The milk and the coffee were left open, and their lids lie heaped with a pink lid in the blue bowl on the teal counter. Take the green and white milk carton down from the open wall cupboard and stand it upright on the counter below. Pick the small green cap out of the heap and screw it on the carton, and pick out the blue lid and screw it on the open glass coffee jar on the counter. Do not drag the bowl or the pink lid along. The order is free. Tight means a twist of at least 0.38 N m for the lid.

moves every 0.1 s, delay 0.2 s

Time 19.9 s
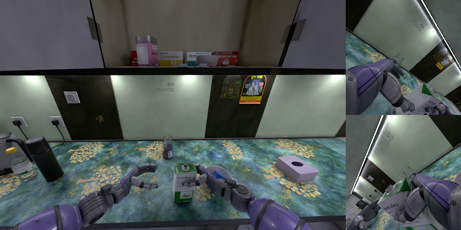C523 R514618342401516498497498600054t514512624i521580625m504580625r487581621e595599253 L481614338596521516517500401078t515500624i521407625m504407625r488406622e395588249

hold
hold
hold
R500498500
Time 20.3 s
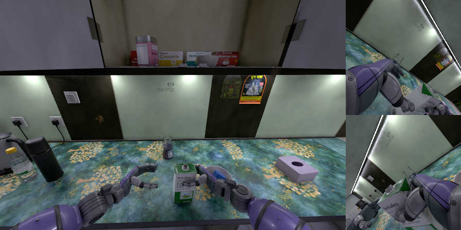C523 R514618342401516498497498600054t515512625i521580625m504580625r487581621e595599253 L481614338596521516517500401078t515500624i521407625m504407625r488406622e395588249

R501498501
hold
R500498500
hold
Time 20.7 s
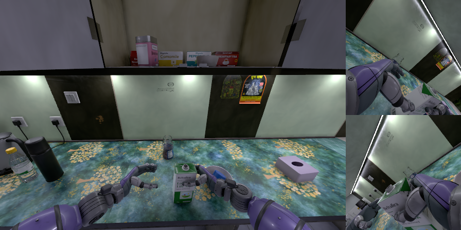C523 R514618342401516498497498600054t515512625i521580625m504580625r487581621e595599253 L481613338596521516517500401078t515500624i521407625m504407625r488406622e395588249

R500499499t504518498i499490499m500495499
Rt502507500i500496500m500498500r500499500
Rt500499500i500501500m500501500r500501500
Ri501501500
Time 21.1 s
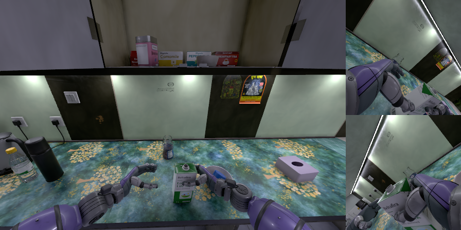C523 R514618342401516498497498600054t515512625i521580625m504580625r487581621e595599254 L481613338596521516517500401078t515500624i521407625m504407625r488406622e395588249

Rt501499500i501502500m500502500r500502500
Rt500499500i500502500m500503500r500503500
Rt500497500i500505500m500506500r500506500
Rt500491500i500510500m500510500r500510500
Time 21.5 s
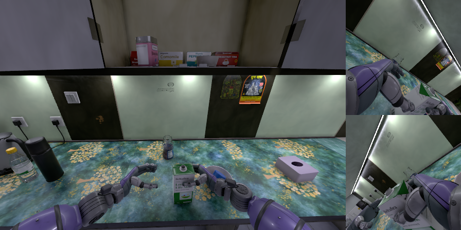C523 R514617342401515498497498600059t515508625i521582626m503582626r487581621e595599254 L481613338596521516517500401078t515500624i521407625m504407625r488406622e395588249

Rt500491500i500510500m500509500r500510500
Ri500506500
Rt500498500i500503500m501504500r501504500
R503500500t500495500i500507500m501508500r501507500
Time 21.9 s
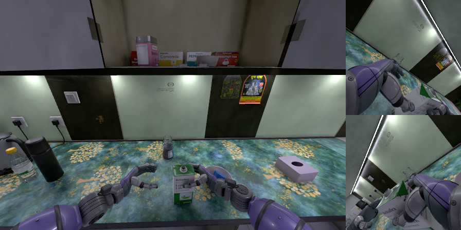C523 R514618342401516498497498600077t515500625i521591626m503591626r487592621e595599254 L481614338596521516517500401078t515500624i521407625m504407625r488406622e395588249

R508499500t500491499i500511499m500512500r500511500
R517498501i500510498m500510499r500508500
R525496501t500495499r500506500
R534495501r500503500
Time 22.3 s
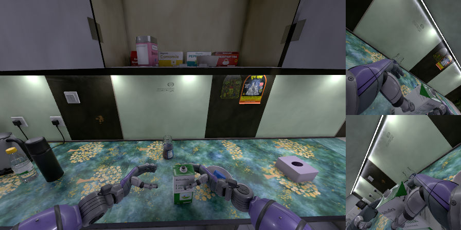C523 R515618342401516498497498600089t515494625i521598626m504598626r488598622e595599253 L481614338596521516517500401078t515500624i521407625m504407625r488406622e395588249

R539494501i500501500m500501500
R538494501
R533495501
R522497500
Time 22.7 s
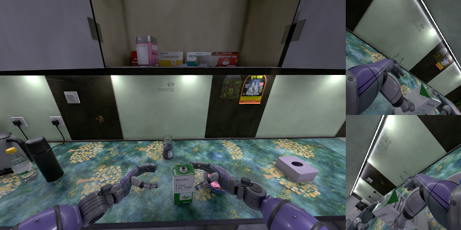C523 R528616343401516498497498600096t515488623i521606624m504606625r487607621e600596251 L481613338596521516517500401078t515500624i521407625m504407625r488406622e395588249

R514498500
R506499500
hold
hold
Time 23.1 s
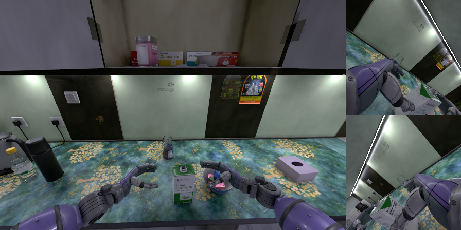C523 R539614343401516498497498600096t515488623i521606624m504606625r487607621e602594249 L481614338596521516517500401078t515500624i521407625m504407625r488406622e395588249

hold
R500500500
hold
Ri501500500r500493501
Ri502500500m501500500r500467498
Ri502500500m502500500r502439474
Rr502445453
Rr505470449
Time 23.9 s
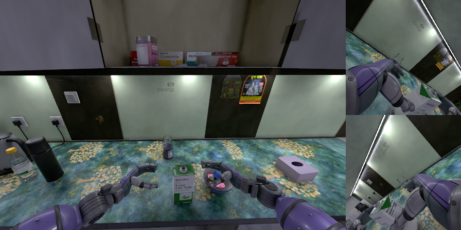C523 R539614343401516498497498600096t515488623i522605624m504606625r487595623e603594249 L481613338596521516517500401078t515500624i521407625m504407625r488406622e395588249

Ri501502499
hold
hold
hold
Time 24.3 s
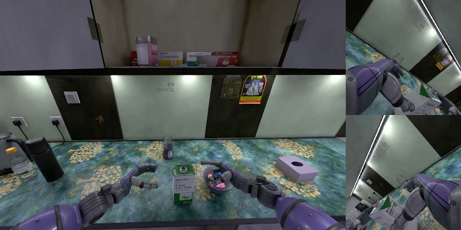C523 R539614343401516498497498600096t515488623i523604625m506606625r490540569e603594249 L481613338596521516517500401078t515500624i521407625m504407625r488406622e395588249

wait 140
R501500501500499498500t500509501i500498500m500495500 L504501500
R502500503501498495500t500514501i500492500m500489500 L509502500500501499500
R504500505502497490500t500515501i500492499m500487500 L517504500500503497500
R505500507502496486500t500513500m500487500 L524505501500504496500e512505514
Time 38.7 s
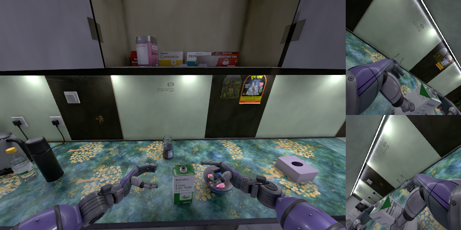C523 R539614343401517497497498600096t515490623i523600626m506605625r490540567e603594249 L481614338596521516517500401078t515500624i521407625m504407625r488406622e396588249

R507500508502495483500t500513500i500493499m500488500 L530507501500504496500e516508515
R507500509503494481500t500514500i500489500m500488500 L534506501501503496500e520512514
R507500509503494480500t500513500i500487500m500488500 L534505501501502498500e522516509
R506500508503494481500t500504500i500488500m500488500 L530503502e523518505
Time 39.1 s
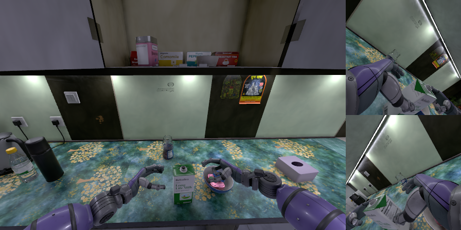C523 R541615345406534493491496600067t515508624i523591625m506589625r490540567e606588254 L490615338598516512512500401078t515500624i521407625m504407625r488406622e400591254

R506500508503494481500t500502500i500495500m501495500 L528503503
R506501508503494481500t500502500i500495500m501495500 L526503503
R506500509503494480500i500496500m500498500 L524502502
R505500509503494480500i500498500r500500499 L520501502
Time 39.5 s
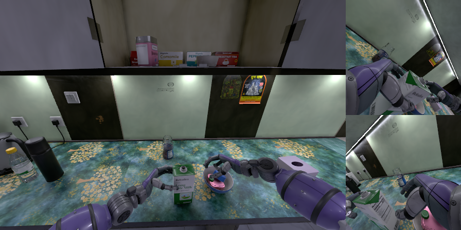C523 R544616348418555488482496598043t515518624i523577625m506576625r490540567e608580260 L502617339599514510510500400078t515500624i521407625m504407625r488406622e410597257

R505500508503494480500t501509498i500495499m500495499r500500497 L513501502
R504501508503495481500t500502500i500499500m500499500r500500499 L507501501
R504501508504495481500t500499500m500501500r500500501 L503500500
R504501508504494480500 Lt500498500i500503500m500503500r500503500
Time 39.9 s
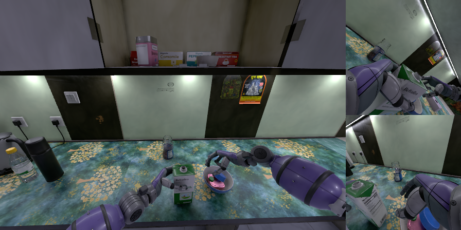C523 R547617352441579484472498596036t515522624i523573625m506572625r490540565e607574266 L512618340599514510510500400078t515500624i521407625m504407625r488406622e417602257

R505501508503494480500 Lt500495500i500506500m500505500r500505500
R504502508503494481500 L500500500m500505500r500505500
R504502507503495482500 Lt500496500i500506500m500505500r500505500
R504502506502495484500 Lt500496500i500506500m500505500r500505500
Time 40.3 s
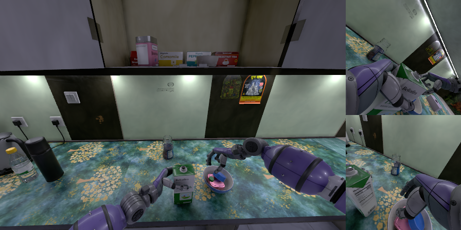C523 R550618355466593485464503593036t515521624i523572625m506573625r490540566e605569272 L512618340598514510510500401073t515498624i521410625m504409625r488408622e418603257

R502501505502496488500 Lt500496500i500505500m500505500r500505500
R502501503501498492500 Lt500496500i500501500m500505500r500505500
R501500501501499496500 Lt500496500i500499500m500505500r500505500
R500500500 Lt500496500m500499500r500505500
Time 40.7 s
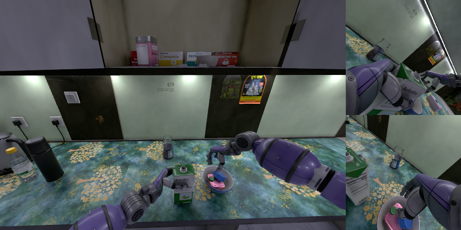C523 R553619358488598486459508591037t515521624i523572625m506573625r490540566e602567276 L512618340598514510510500401062t515493624i521416625m504415625r488415622e418603257

Lt499500500i500501500m500501500r499500500
Lt500493500i500505500m500503499r500501500
Lt501485499i500510500m500506499r500502500
Lt501479497i500512499m500507499
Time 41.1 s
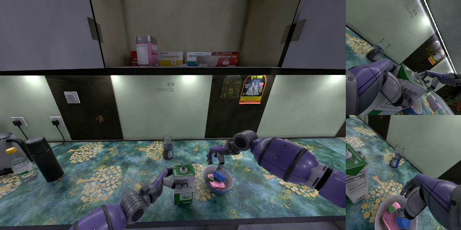C523 R553619358492599487459509591037t515521624i523572625m506573625r490540566e602567277 L512618340598514510510500401059t515490624i521415625m504416626r487417622e418602257

Lt501481497r500503500
Lt501480497i499513499m500509499r500504500
hold
hold
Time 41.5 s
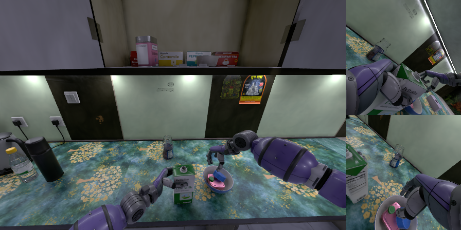C523 R553619358492599487459509591037t515521624i523572625m506573625r490540566e602567277 L512618340598514510510500401054t515487624i521418625m504417625r487417622e418603257

R500503499501499501500
R501507498503497502500
R502515496505494504500
R502521494507492505500
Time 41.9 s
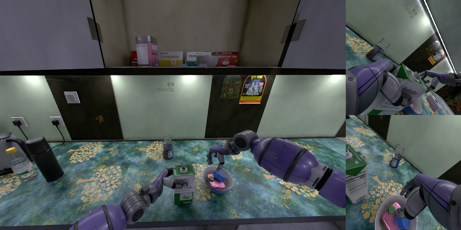C523 R553620358492599487458508591037t515521624i523572625m506573625r490540566e602567277 L513618340598514510510500401054t515487624i521419626m504418626r487418622e418603257

R502526493508491505500
R501526494508492505500
R500525496506495504500
R498521498
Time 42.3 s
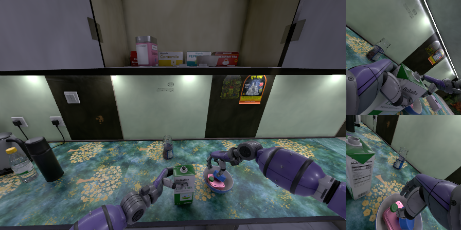C523 R554627356487599495449497586037t515521624i523572625m506573625r490540566e604571272 L513618340598514510510500401053t515487624i521419626m504419626r487418622e418603257

R497516500
R497513500
R498509500 Lt499480497i500511499r500503499
R499506500
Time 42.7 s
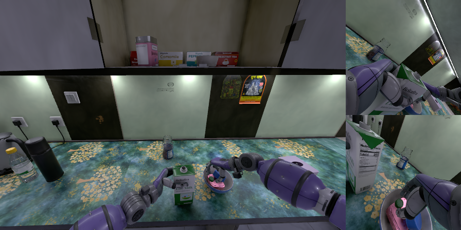C523 R553636355483599500445491583037t515521624i523572625m506573625r490540566e603576270 L513618340598514510510500401053t516487624i521419626m504419626r487419622e418603257

hold
hold
hold
R500501500
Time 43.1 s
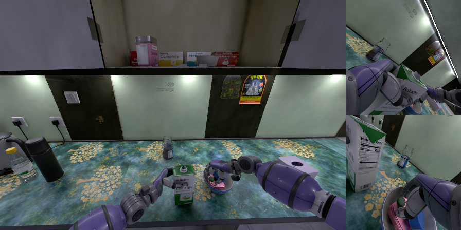C523 R553639356483599500446491583037t515521624i523572625m506573625r490540566e602577270 L513618340599514510510500401054t516488624i521419626m504419626r487419621e418603257

hold
R499502500
Lt498479497
hold
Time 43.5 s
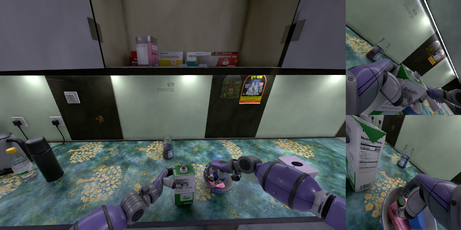C523 R553639356483599500446491583037t515521624i523572625m506573625r490540566e602577270 L513618340599514510510500401054t516488624i521419626m504419626r487419621e418603257

hold
R500501500
Rt500502500i500498500m500498500
R500500500t500508500i500492500m500492500
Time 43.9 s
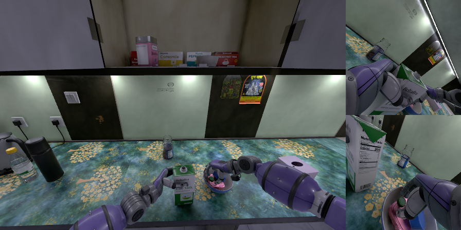C523 R552639356483599500446491583037t515521624i523572625m506573625r490540566e602577270 L513618340599514510510500401054t516488625i521419626m504419626r487419621e418603257

Rt500506500i501495500m500494500 Lt497479497
Rt501508499i500497499m500497499r500500499
Rt502515496i499493498m500494498r500500497
Rt502520494i499491497m500492497
Rt501516495i499491498r500500497
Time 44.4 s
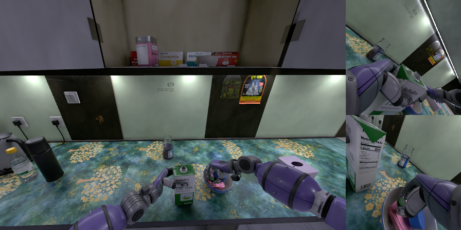C523 R552639355483599499446491583025t515526624i524566625m506567625r490540566e602577270 L513618340599514510510500401054t516488625i521419626m504419626r487419621e418603257

R500497500r500500497
R501493500m500492498e503493501
R503485501r500500497e506490501
R504478501r500500497
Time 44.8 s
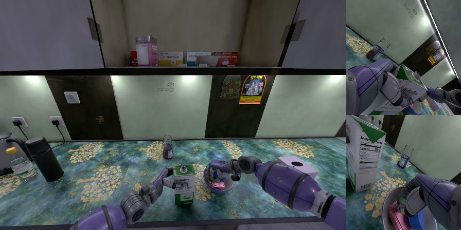C523 R552639355483599499446491583020t515531623i524565625m506566624r490540562e602577270 L513618340599514510510500401054t515488625i521420626m504419626r487419621e418603257

R504476500
R503476501m499492497r500501497 L499501500500500500500
R503482500
R501489500
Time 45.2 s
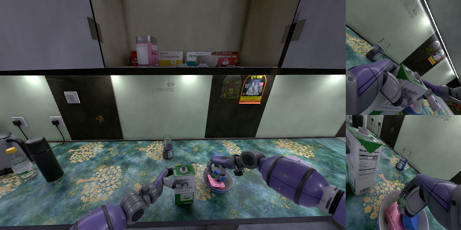C523 R554631356483599500446491583020t515531623i524565625m507566625r490540559e605573270 L513617340599514510510500401054t515488625i521420626m504419626r487419621e418603257

R501494500r499501499
hold
hold
Rr500501499
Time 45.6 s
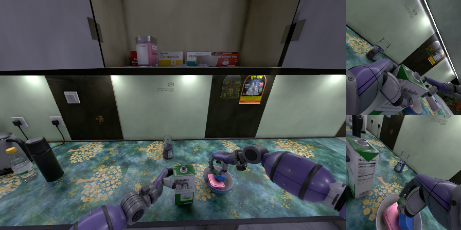C523 R555626355483599500446491583020t515531623i524565625m506566625r490541557e607571269 L513617340599514510510500401054t515488625i521420626m504419626r487419621e418603257

hold
hold
R499501501
hold
R500501501
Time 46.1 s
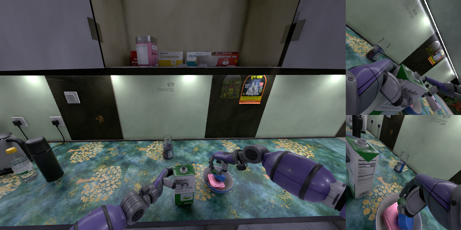C523 R555626355483599500446491583020t515531623i524565625m506566625r490543555e607571269 L513617340599514510510500401054t515488625i521420626m504419626r487419621e418603257

hold
hold
hold
R497495499500496499500 Lt497479497
